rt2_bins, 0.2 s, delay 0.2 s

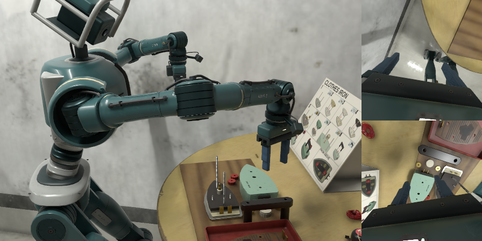R 560 -210 941, -1 1 -100, -87 -50 1, 63. L 341 297 1009, 0 1 -100, 0 -100 -1, 110. Base. Camera 203 -1235 1467, 9 93 -35, 99 -10 -4

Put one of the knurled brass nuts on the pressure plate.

0 129 128 95 128 128 129 183 128 128 128 128 128 128 0 128 128 128
